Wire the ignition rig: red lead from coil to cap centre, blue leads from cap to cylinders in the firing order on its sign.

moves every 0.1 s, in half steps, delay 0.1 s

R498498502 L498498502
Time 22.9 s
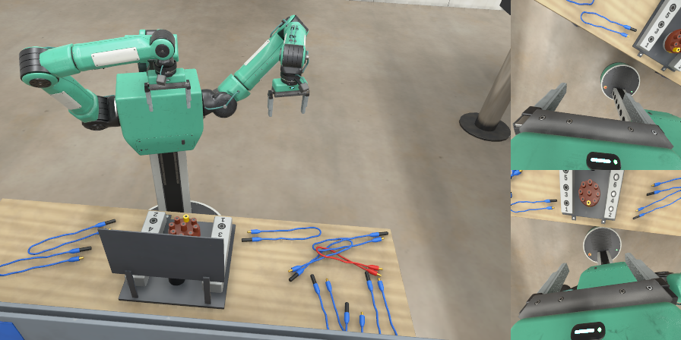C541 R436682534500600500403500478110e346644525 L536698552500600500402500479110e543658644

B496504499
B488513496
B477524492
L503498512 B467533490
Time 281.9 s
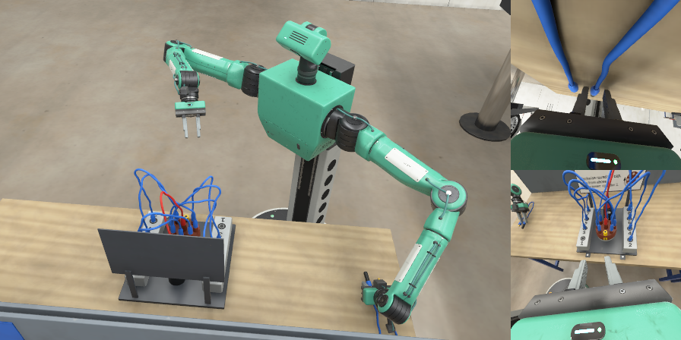C541 R452725553513567427402500483034e419704681 L610801448497564577400500496028e658714469

hold
L502500500496500500500
L506500499496500500472
hold
L502498502
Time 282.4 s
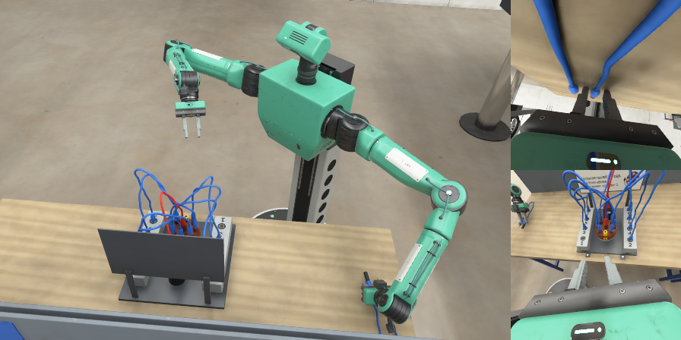C541 R452725553513567427402500483034e419704681 L611802448497565576400500496016e658714469

hold
hold
hold
L500484502490502499500
L500468502482504500500
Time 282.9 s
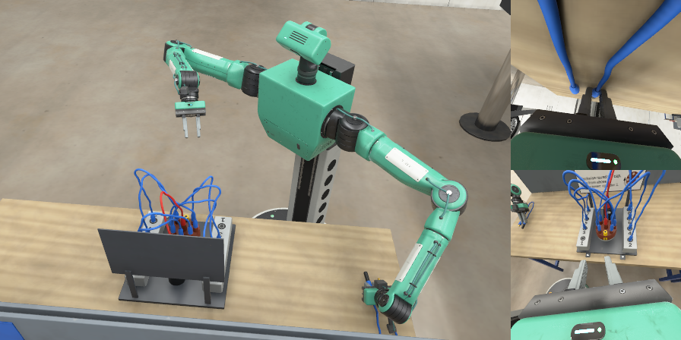C541 R452725553513567427402500483034e419704681 L611802448497565576400500496015e658714469

L500456504476504499500
L497454506474504499500
L493448507468506498500
L489440509462508499500e546510552
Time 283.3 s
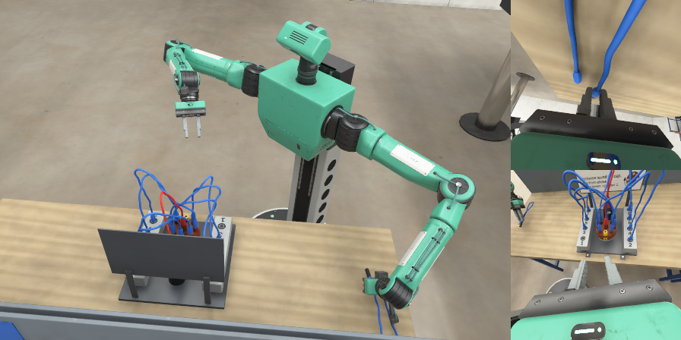C541 R452725553513567427402500483034e419704681 L610793448500578562400500499015e669713479

Re500496500 L487430508456512501500e546520556
L487424510451514502500e544520556
L482416512447518506500e540516555
L478412513447524508500e532516548
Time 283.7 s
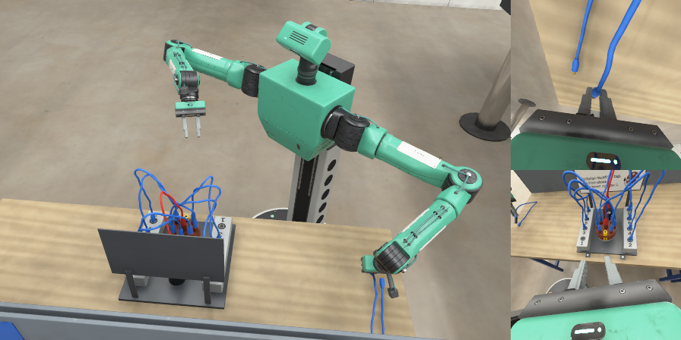C541 R452725553513567427402500483034e419704681 L607780449502593537400500507015e677716488

L474408515446530510500e527518544
L472408517448534512500e522522539
L470408518452540512500e518524532
L469406520454546515500e511524527
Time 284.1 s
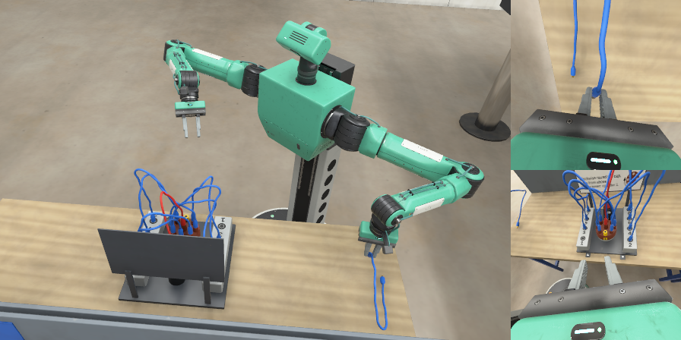C541 R451725553513567427402500483034e419704681 L601759452497600494405499531015e684722500

L467404522458550513500e508520519
L467402524460554511500e503522510
L465400526465558510500e496520498
L464400530469560508500
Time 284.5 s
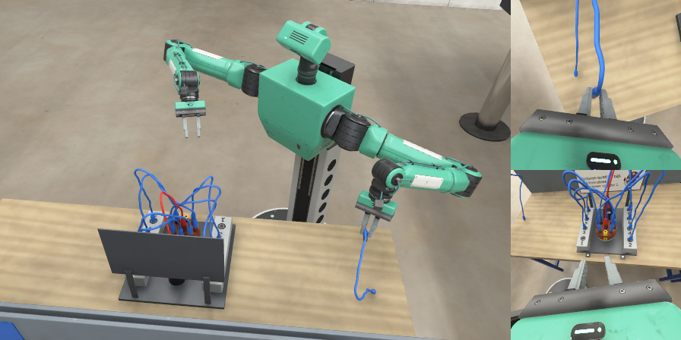C541 R452725553513567427402500483034e419704681 L595741456483594470420504560015e685725503

L464400530473560505500
L464400532476562501500
L464400534480564500500e474484449
L463402538484566496500e465472437
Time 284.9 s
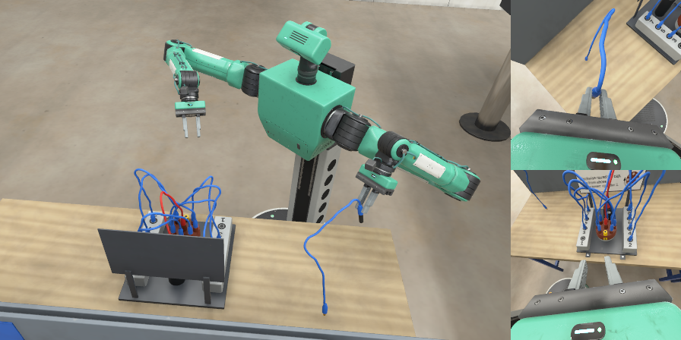C541 R451725553513567427402500483034e419704680 L586718463463585463457519588015e680724495

L461404540487566494500e458454432
L455408543491566491500
L448416544495564489500
L440422545497564488500
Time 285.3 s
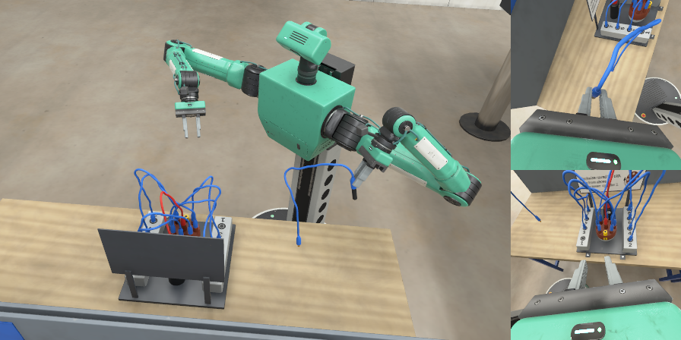C541 R452725553513567427402500483034e419704680 L578698471453585477504528596015e670712480

L432430546500562484500
L426438547502560482500
L416446548506556483500e402410442
L409452550508554481500e393408451
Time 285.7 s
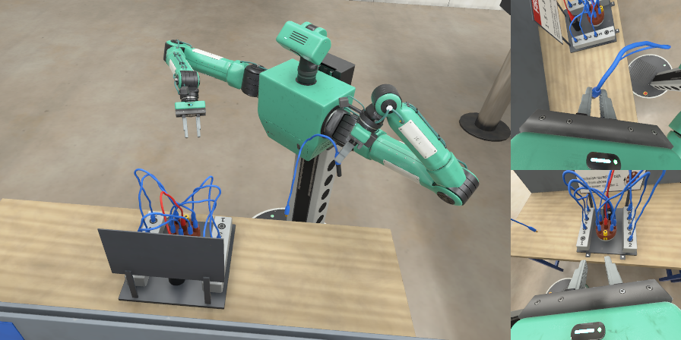C541 R452725553513567427402500483034e419704680 L565686480457590495543526586015e656699469

L401460551508550481500
L395466550508544483500
L389472549508538485500
L390474547505532489500e369438486
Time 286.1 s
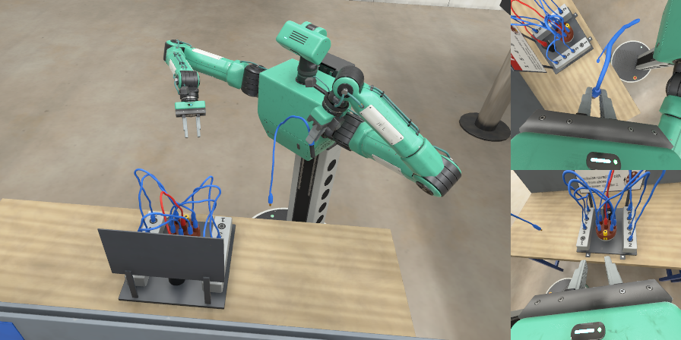C541 R451725553513567427402500483034e419704681 L544677490472595514575512565015e631680459

L390476545505526491500e373444497
L396478542505522493500e379454504
L407480537503518494500e388464509
L418482532502514496500e404470513
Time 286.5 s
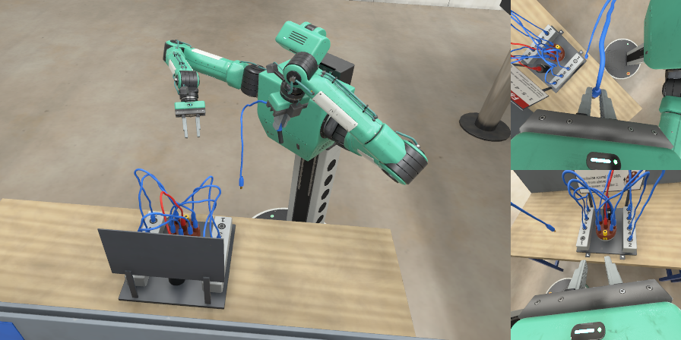C541 R451725553513567427402500483034e419704681 L521672499485596522587503549015e603668458

L430486528502508498500e422476515
L441488523
L453488519500500500500
L464490514
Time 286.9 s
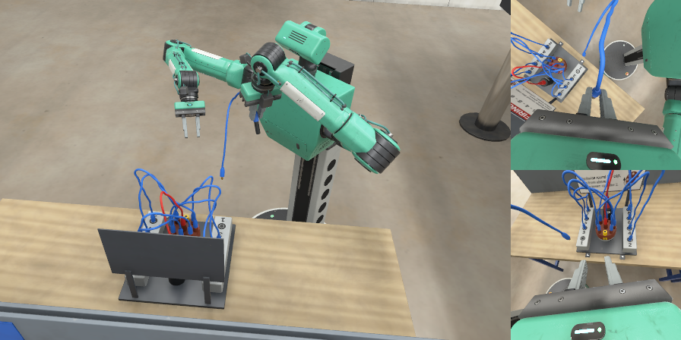C541 R451726553513567427402500483034e419704681 L503669506489596524590500543015e583662462

L474494511
L487496507
L498496504
L502496500
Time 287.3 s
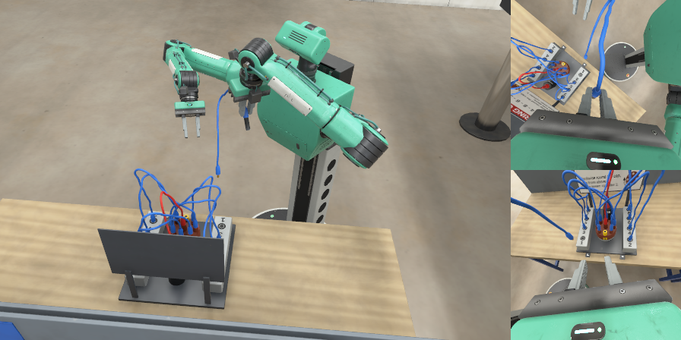C541 R451726553513567427402500483034e419704681 L498668508489597524590499543015e579661464

hold
hold
hold
hold
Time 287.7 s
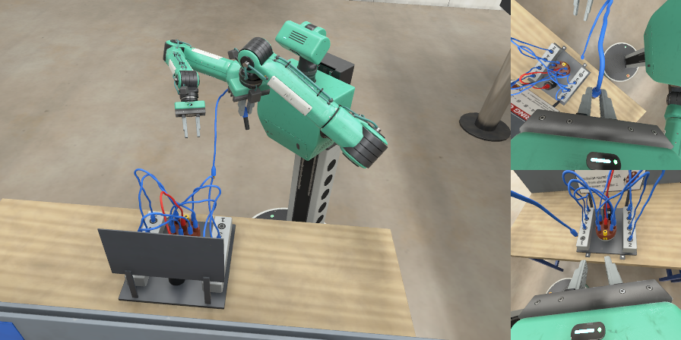C541 R451725553513567427402500483034e419704681 L498668508489596524590500543015e579661464

hold
L508498499
hold
hold
